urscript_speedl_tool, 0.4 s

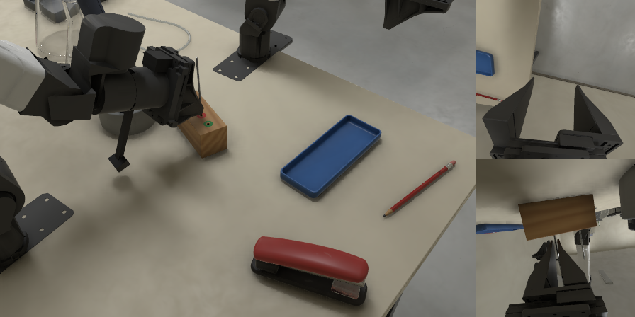R -69 485 609, 66 39 64, -70 0 72, 8. L 282 427 807, 2 100 2, 60 -3 80, 75. Camera 555, 0 70 72, 100 0 0

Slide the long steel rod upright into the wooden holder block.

speedl(in_tool([-0.001, 0.000, -0.001, 0.00, -0.01, 0.00]), a=5) # right
rq_move(195) # right
speedl(in_tool([0.000, 0.000, 0.000, 0.00, 0.00, 0.00]), a=5) # left
rq_move(0) # left
